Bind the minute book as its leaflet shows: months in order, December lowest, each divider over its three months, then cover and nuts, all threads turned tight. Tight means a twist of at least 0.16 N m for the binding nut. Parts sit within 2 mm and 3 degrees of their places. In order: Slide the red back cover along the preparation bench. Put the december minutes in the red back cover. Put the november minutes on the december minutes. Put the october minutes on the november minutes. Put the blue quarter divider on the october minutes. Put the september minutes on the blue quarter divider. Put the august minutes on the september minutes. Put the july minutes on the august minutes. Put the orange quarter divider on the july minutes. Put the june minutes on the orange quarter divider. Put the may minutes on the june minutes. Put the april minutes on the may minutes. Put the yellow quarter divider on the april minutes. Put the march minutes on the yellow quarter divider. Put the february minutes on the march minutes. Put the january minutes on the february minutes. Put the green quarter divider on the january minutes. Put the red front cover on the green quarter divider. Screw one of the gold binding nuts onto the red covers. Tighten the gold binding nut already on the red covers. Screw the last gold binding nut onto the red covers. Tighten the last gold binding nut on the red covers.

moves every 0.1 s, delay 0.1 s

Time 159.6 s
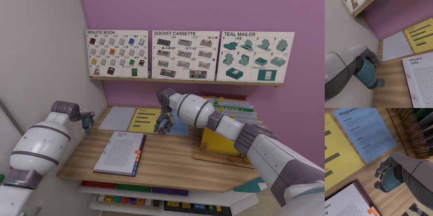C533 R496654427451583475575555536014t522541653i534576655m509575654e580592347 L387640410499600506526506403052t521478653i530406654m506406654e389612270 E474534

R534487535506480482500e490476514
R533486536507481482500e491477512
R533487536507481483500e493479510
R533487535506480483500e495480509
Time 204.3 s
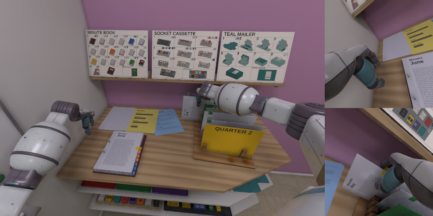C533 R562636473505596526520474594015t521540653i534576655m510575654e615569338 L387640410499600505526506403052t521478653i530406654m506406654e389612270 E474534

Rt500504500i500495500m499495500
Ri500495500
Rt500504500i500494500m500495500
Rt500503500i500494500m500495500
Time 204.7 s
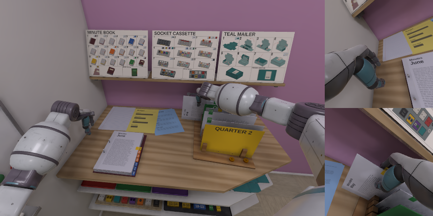C533 R562636473505596526520474594006t522544653i534570655m509570654e615569338 L387640410499600506526506403052t521478653i530406654m506406654e389612271 E474534

Rt500503500i500494500m500495500
Rt500503501m500496500
Rt500503499i499497499m500498499
R500501500t501514495i498493497m500494496
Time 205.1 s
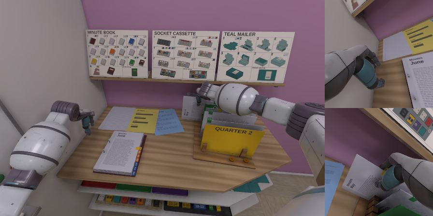C533 R562636473505596526520474594001t522545654i535566655m509567655e615569338 L387640410499600506526506403052t521478653i530406654m506406654e389612270 E474534

Rt503524490i496488495m499489494
Rt503526489i496487494m499488493
Rt503526489i497486494m498487493
Rt503525490
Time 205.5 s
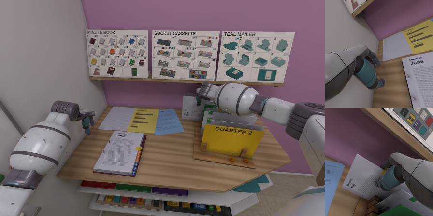C533 R562636473505596526520474594000t521548652i533565655m510566654e615569338 L387640410499600505526506403052t521478653i530406654m506406654e389612270 E474534

Rm498487494
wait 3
R500499500
hold
hold
R488497502
R475495504
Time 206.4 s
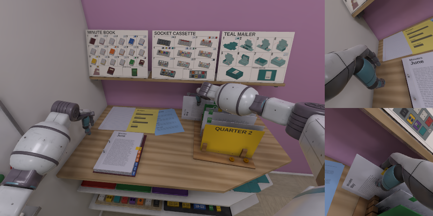C533 R562636473506597526520474594000t522548653i535565654m509565654e614569338 L387640410499600506526506403052t521478653i530406654m506406654e389612270 E474534

R460495508
R450496511
R441498512e459508521
R439499512e454507521
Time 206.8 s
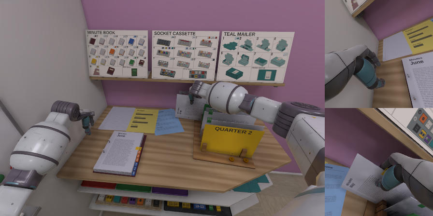C533 R544634477505597525520474594000t522548653i535565654m509565654e601573345 L387640410499600505526506403052t521478653i530406654m506406654e389612270 E474534

R439499511e453506519
R441499506e456505516
R448499494e469505510
R455496482500501501500e483504505
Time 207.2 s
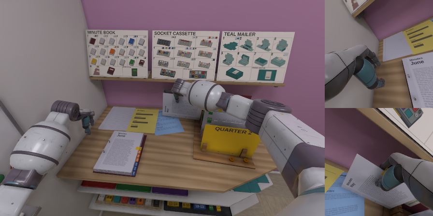C533 R517634479505597525520474594000t522547653i535564654m509565654e583575352 L387641410499600505526505403052t521478653i530406654m506406654e389612270 E474534

R465489470498503504500e497501500
R473483462495505507500e505498499
R478475462492509511500e506495499
R480471464488512514500e503494501
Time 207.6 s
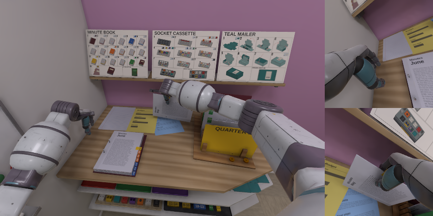C533 R504629467499598522527479594000t522547653i535564654m509565654e584575352 L387640411499600506526506403052t521478653i530406654m506406654e389612271 E474534

R480471468486513516500e499494502
R480476471485513517500e497496502
R480483473485514518500e495500502
R481490474485514518500e495504501
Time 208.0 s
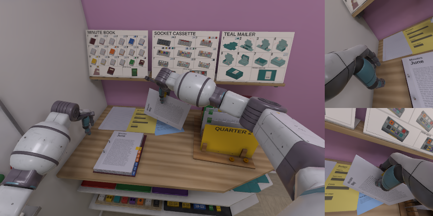C533 R495618453478597506547505588000t522547653i535564654m509565654e584574353 L387640411499600506526506403052t521478653i530406654m506406654e389612271 E474534

R481496475485514518500
R481498476485514518500
R481500475485514517500t504526489i496488495
R481501475486514517500
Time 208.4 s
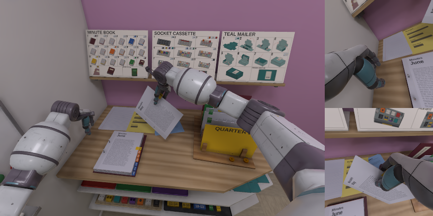C533 R484616441451587493559539570000t522547653i534564654m509565654e582578351 L387640410499600506526506403052t521478653i530406654m506406654e389612270 E474534

R481503475486514518500
R480507474485514519500e503517492
R480514474485514518500e505520490
R480520474486514518500
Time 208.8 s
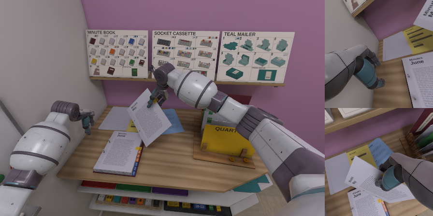C533 R476618431431572490559563550000t522547653i534564654m509565654e583586348 L387640411499600506526506403052t521478653i530406654m506406654e389612271 E474534

R480529474486514518500
R480532474486514519500
R480533474486514519500
R480534473486514518500
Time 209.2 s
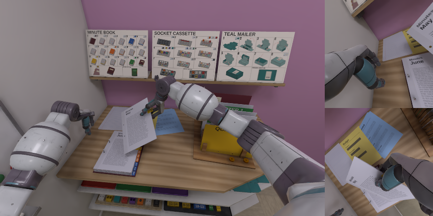C533 R465630419412547496545587521000t522547653i534564654m509565654e586600340 L387640410499600506526506403052t521478653i530406654m506406654e389612270 E474534

R480533473486514518500
R481532475487513517500e505532475
R484527479489511515500e504527477
R487521483492509512500e502522481
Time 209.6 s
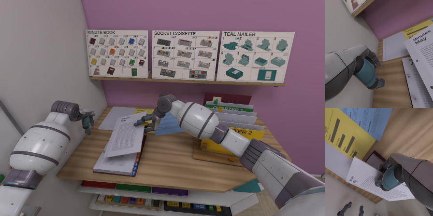C533 R457642409404525507525597497000t522547653i534564654m509565654e587613331 L387640410499600506526506403052t521478653i530406654m506406654e389612270 E474534

R493512490495505507500
hold
hold
hold
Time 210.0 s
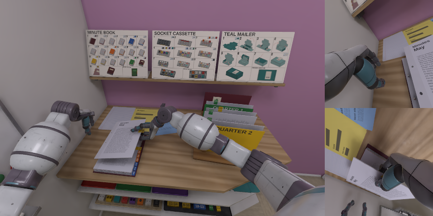C533 R455645407403520511519598492000t522547653i534564654m509565654e588616328 L387640411499600506526506403052t521478653i530406654m506406654e389612271 E474534

hold
hold
R496504500
R492509499500499499500
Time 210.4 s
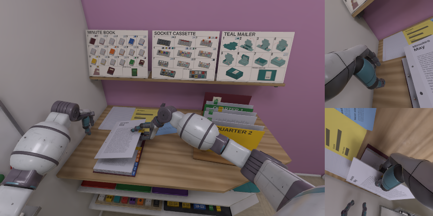C533 R455646407403520510519598492000t522547653i534564654m509565654e587616328 L387640411499600506526506403052t521478653i530406654m506406654e389612271 E474534

R488513499500499498500
R487514499500499498500
R488513499500499498500
R491511499
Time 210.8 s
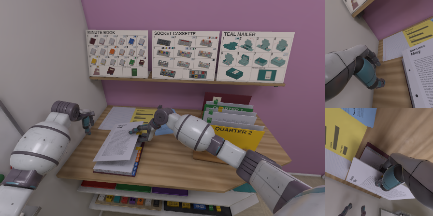C533 R450651406403523509522597493000t522547653i534564654m509565654e582618328 L387640410499600505526506403052t521478653i530406654m506406654e389612270 E474534

R494506499
R498503499499500500500
hold
hold
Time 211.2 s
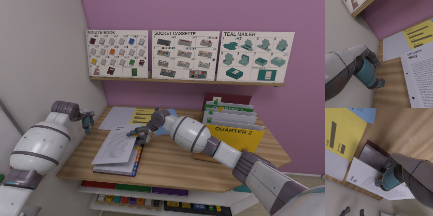C533 R448653406403523508523597492000t522547653i534564654m509565654e580619329 L387640410499600505526506403052t521478653i530406654m506406654e389612271 E474534

R501501500
R501503500
R501504501
R500505501500499499500t504527489i497489496m499487493
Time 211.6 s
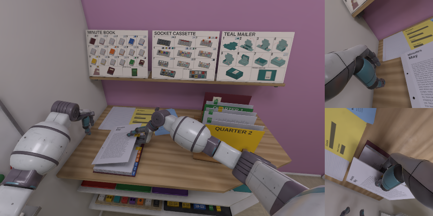C533 R448654406403524508523597492000t522547653i534564654m509565654e580619328 L387640410499600505526506403052t521478653i530406654m506406654e389612270 E474534

R500507500
R500508500500500499500
R500508500499500498500
R499505500499500496500
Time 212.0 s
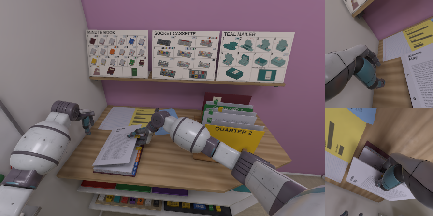C533 R449658406404525508525597492000t522547653i534564655m511565654e579619329 L387640410499600505526506403052t521478653i530406654m506406654e389612270 E474534

R499504500500500495500
R498504500500500495500
hold
hold
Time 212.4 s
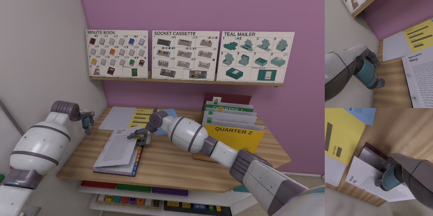C533 R448660406405532507531595492000t522547653i534564655m511565654e577618330 L387640410499600505526506403052t521478653i530406654m506406654e389612271 E474534

hold
R501499500500500499500t502521492i498492497m497490495
R500499500499500498500t501507498i499497499m499497498
R500499500499500497500t500499500i500501500m501500500
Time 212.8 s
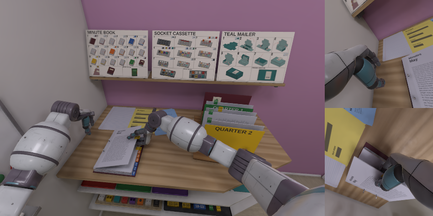C533 R448660406406533507533594491000t522547653i534565655m510565654e576618331 L387640410499600506526506403052t521478653i530406654m506406654e389612271 E474534

R501499500499500497500m501500500
R502499499500500496500i500501500m500501500
R504499499500500496500t500500499i500501500
R508500499500500495500t500498500i500503500m500503499
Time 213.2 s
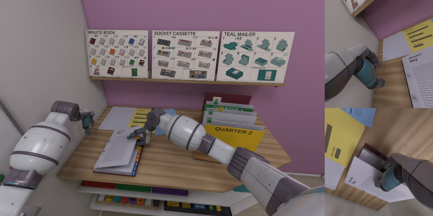C533 R449660406408538507538592491002t522545653i534567655m511568655e576617332 L387640410499600505526506403052t521478653i530406654m506406654e389612270 E474534

R512501498499500495500t500493500i500509500m500508499
R515501498499500495500i500511499m499510499
R518502498499500496500t500496500m498508499
R519503497499500496500t500500501i500502500m498504500
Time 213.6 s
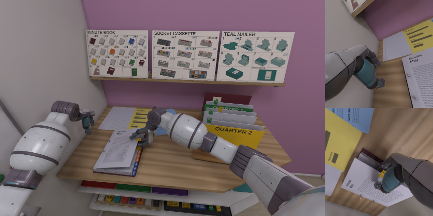C533 R455660405411545507544589490018t522539653i534577654m510578654e579615332 L387640410499600506526506403052t521478653i530406654m506406654e389612270 E474534

R519504497500500496500t500502500m498501500e514494500
R519503497500500497500i500497500
R521502498500499497500m499498501
R523500497500498497500m500497501
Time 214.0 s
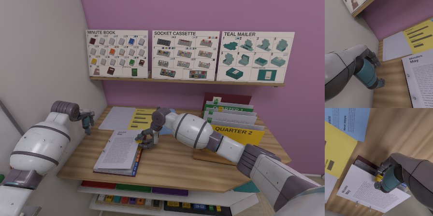C533 R463662404413549507548587490016t522541653i534576655m508579654e586613332 L387640410499600506526506403052t521478653i530406654m506406654e389612270 E474534

R526494498502497496500m501497500
R529487500504493494500i499498500
R532480504506489491500i500499500
R535473509509485488500i500501500m500499500
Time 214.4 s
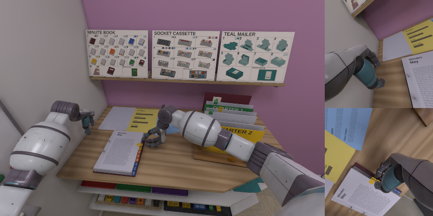C533 R476657404417556502556583499014t522541653i533574655m509576654e594607332 L387640410499600506526506403052t521478653i530406654m506406654e389612271 E474534

R537469513510482486500i500501500
R538468517511481485500e517466512
R538467519511481485500
R538467519511481485500
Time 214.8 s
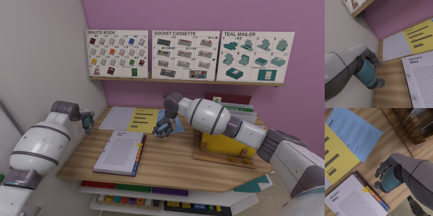C533 R495643411434574491569565532014t522541653i533575655m509575654e601593336 L387640410499600505526506403052t521478653i530406654m506406654e389612270 E474534

R538467518511481485500
R538467517512482485500
R538467517512482486500
R538467517511481486500
